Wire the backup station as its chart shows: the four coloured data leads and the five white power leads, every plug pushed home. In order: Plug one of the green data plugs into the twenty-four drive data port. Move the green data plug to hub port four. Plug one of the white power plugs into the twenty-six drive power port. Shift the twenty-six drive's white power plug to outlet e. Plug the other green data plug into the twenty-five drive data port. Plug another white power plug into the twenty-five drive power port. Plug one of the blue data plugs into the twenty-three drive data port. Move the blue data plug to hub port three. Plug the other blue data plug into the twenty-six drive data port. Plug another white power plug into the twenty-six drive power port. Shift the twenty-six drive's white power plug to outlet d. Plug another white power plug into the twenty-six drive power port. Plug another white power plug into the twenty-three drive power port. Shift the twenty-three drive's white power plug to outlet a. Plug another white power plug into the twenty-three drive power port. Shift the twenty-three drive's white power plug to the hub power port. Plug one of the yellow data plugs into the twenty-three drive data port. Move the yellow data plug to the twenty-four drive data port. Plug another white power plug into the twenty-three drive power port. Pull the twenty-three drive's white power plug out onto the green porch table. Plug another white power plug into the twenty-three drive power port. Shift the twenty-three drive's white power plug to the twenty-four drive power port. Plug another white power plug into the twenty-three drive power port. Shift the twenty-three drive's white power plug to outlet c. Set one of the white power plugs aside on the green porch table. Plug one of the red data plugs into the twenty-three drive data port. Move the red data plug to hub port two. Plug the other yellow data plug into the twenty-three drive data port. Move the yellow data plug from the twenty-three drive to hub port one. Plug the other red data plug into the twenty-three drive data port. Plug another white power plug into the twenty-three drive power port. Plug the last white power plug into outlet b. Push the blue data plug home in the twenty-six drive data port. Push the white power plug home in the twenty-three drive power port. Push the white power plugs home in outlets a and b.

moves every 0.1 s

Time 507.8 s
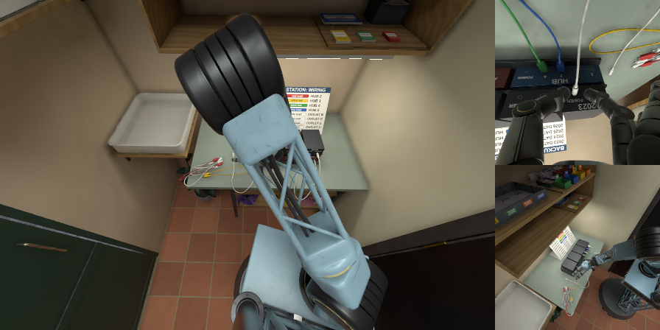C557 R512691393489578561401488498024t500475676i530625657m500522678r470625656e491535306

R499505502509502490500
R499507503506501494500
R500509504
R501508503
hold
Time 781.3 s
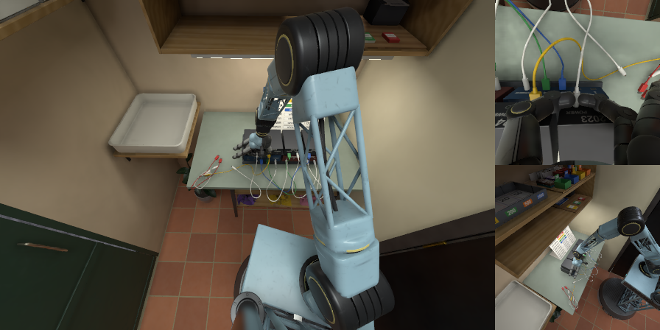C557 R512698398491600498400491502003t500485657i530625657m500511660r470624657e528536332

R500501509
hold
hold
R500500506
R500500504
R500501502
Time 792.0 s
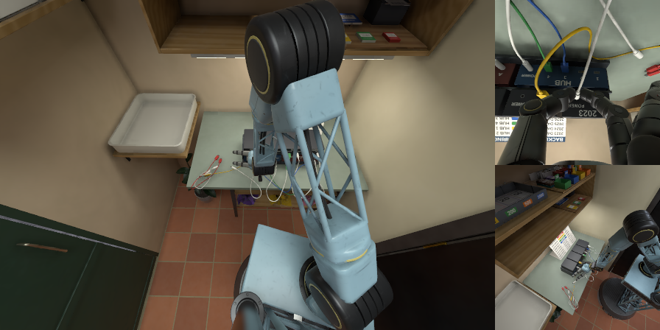C557 R512695392498573568400498498005t500485675i530625657m500513677r470624658e515532321

R500499489
R500500493
R500500497
hold
R500500500
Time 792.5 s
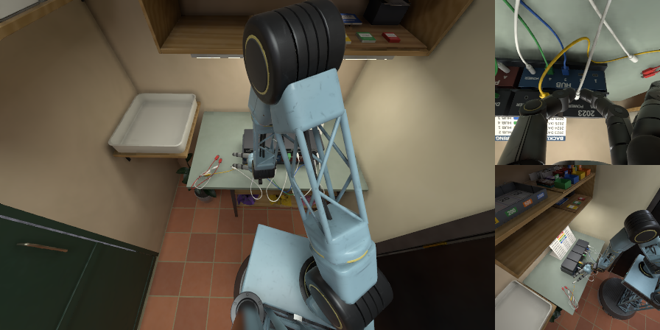C557 R512695389497573568400498498005t500485675i530625657m500513677r470624658e515532320

hold
R500499499
R500495495497500499500
R500491490494500498500
R504487485491500497500
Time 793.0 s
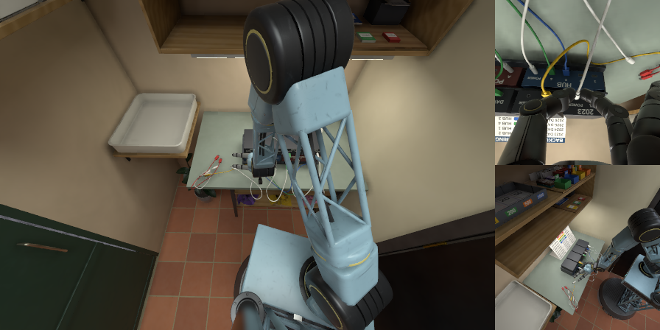C557 R512694387498576565400499498005t500485675i530625657m500513677r470624658e515529317

R509487483488500496500
R520493488487500495500
R531500494488500495500
R539504499491500496500
R541503501494500498500
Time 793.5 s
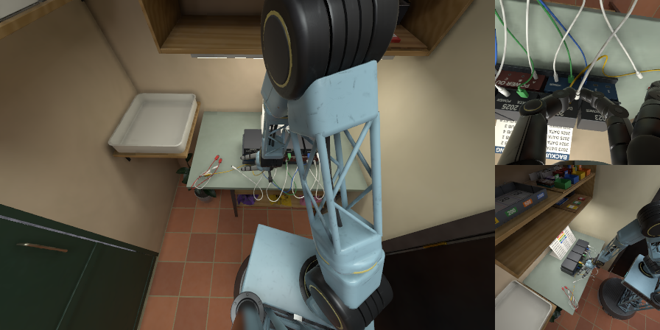C557 R526692382504587549400507497005t500485675i530625657m500513677r470624658e520522311

R540500498499500500500
R538499498503500501500
R530503500507500502500
R519509505510501503500e527511525
R509510511512501504500e519517528
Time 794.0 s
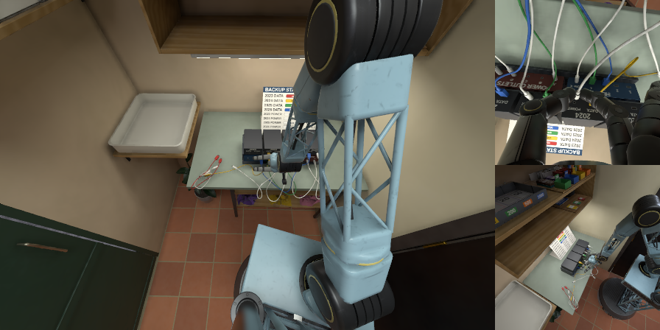C557 R541694383502582557400504498005t500485675i530625657m500513677r470624658e536523319

R503508516512500504500
R500505517510500504500
R500504514508500503500
R501503508505500501500
hold
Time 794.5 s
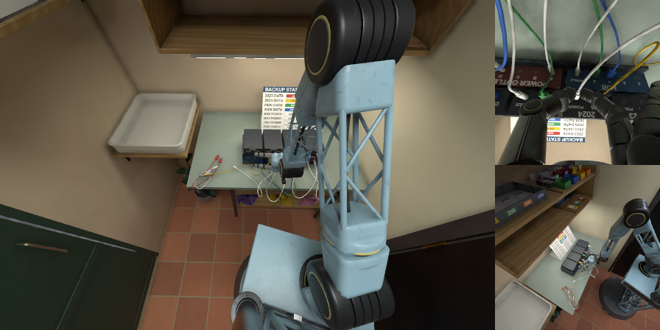C557 R541696390499574568400500499005t500485675i530625657m500513677r470624658e540530328

hold
R500500500
hold
hold
hold
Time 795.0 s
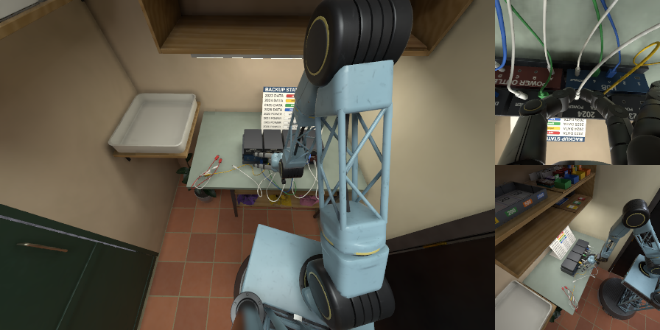C557 R541696390499573568400500499005t500485675i530625657m500513677r470624658e540531329

R500499504
R501499509
R501499509
R501500506
R500499504
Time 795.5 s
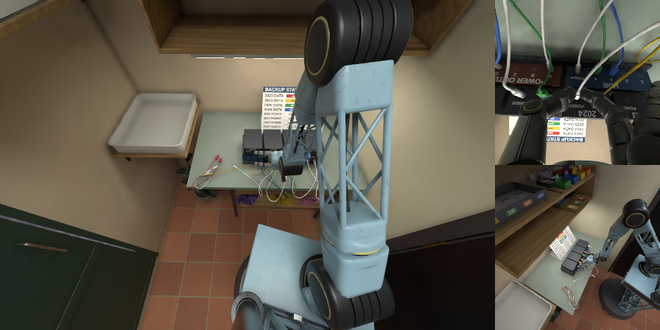C557 R541696393499574568400500499005t500485675i530625657m500513677r470624658e540531329

R500499505
hold
R501500504
hold
hold
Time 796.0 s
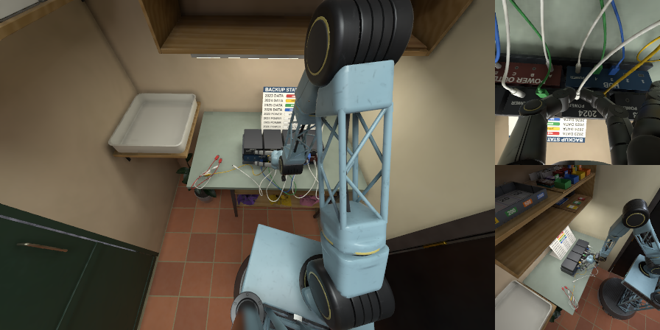C557 R541696393499574568400500499004t500485675i530625657m500513677r470624658e540531329

hold
hold
R500500504
R500500506
R500499507
R501499509
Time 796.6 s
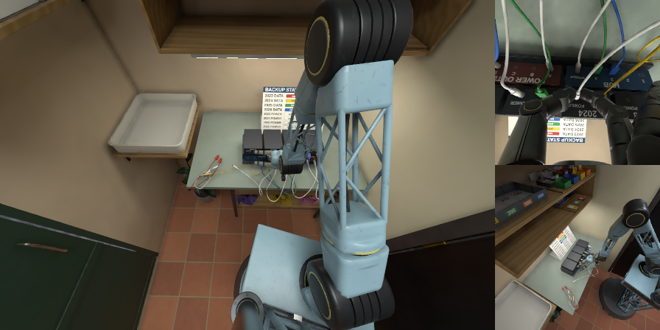C557 R541696394499574567400500499004t500486675i530625657m500513677r470624658e540531329

R501499510
R500500511
R500501510
R500500511
hold
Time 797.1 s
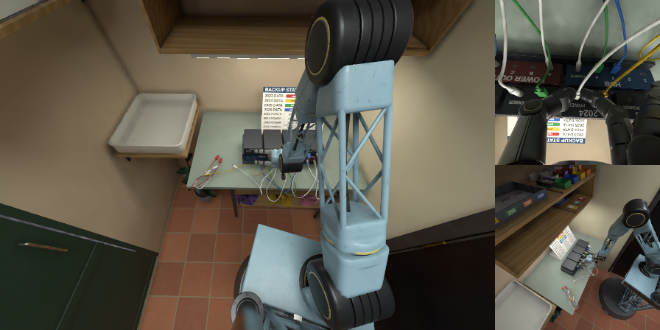C557 R541696395499574567400500498004t500486675i530625657m500513677r470624658e540531330

R500500511
R500500510
R500500507
R500500505
R500500504
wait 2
R500500503t500521490m500468483r500503497
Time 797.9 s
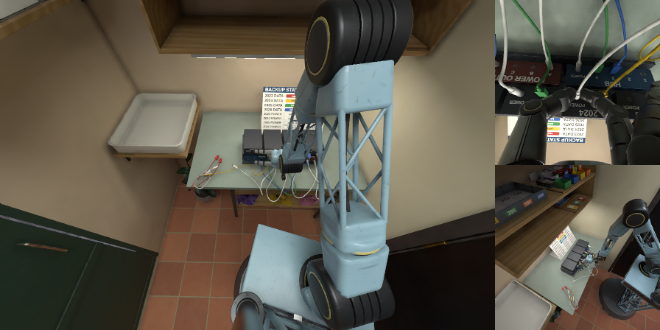C557 R541695395499574568400500499004t500486675i530625657m500513677r470624658e540531329

R500500501t500506497i500501500m500490496r500501499
Rt500499500i500501500m500499500r500501500
R500500501m500501500
R500499499r500501499
R500497497t500500499r500500501
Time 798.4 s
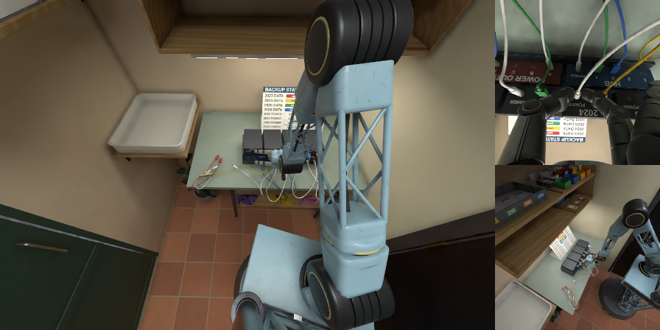C557 R541695394499573568400500499009t500483675i530622659m500516678r470624657e540531329

R500493492t500497500m500502500r500501500
R500489487t500497499m500502499
R500485482t500497500m500503500
R500483479t500497500
R500480482496500500500t500498501m500502501
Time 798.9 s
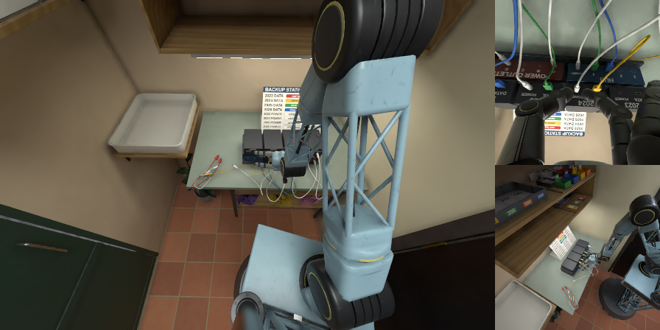C557 R541689386499574568400500499015t500480675i530622660m500518677r470624657e540525322

R500478487492500500500t500498501
R501476494488500500500
R501476497484500500500m500501500
R501478500482500500500i500504496
R500483501483500501500t500499500
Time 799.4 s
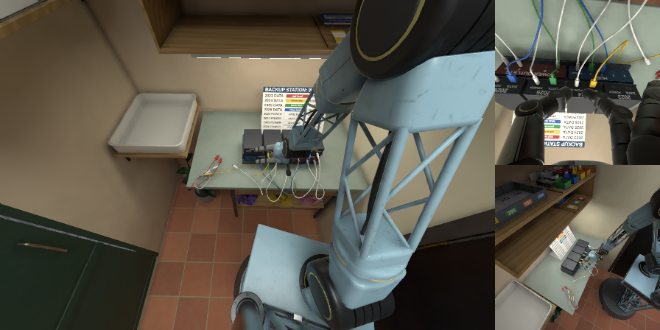C557 R541678383499587549400499498018t500478676i530622659m500520678r470624657e544513304

R500490501489500501500
hold
R500500500498500500500
hold
hold
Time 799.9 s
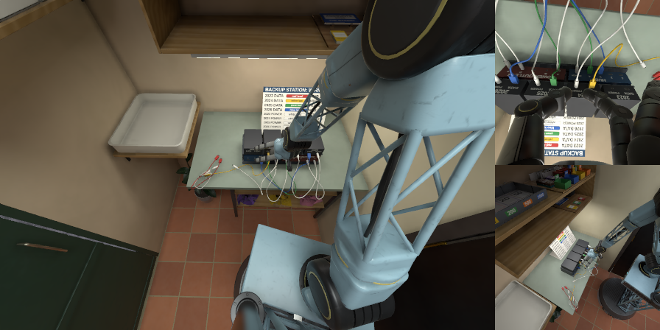C557 R541676383498591542400499498019t500478676i530622659m500520678r470624657e546511301

R500491500t500498500m500502500
R500481500500501500500
R500472500499501500500
R503469501497502500500
R516475504497502501500
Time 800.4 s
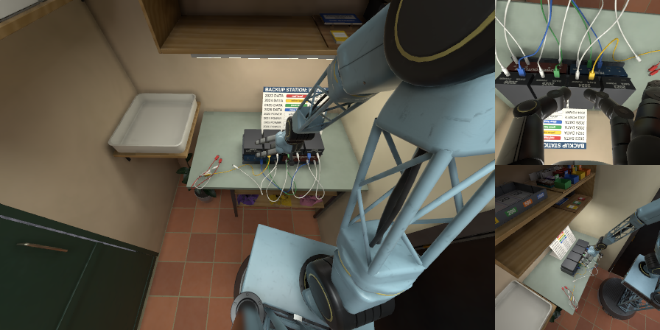C557 R542667383499591541400498500022t500476676i530622659m500522678r470624657e546507292

R529486505497503501500e515496493
R533501505
R526513504501501500500
R521520502503501500500
R516520501505500500500
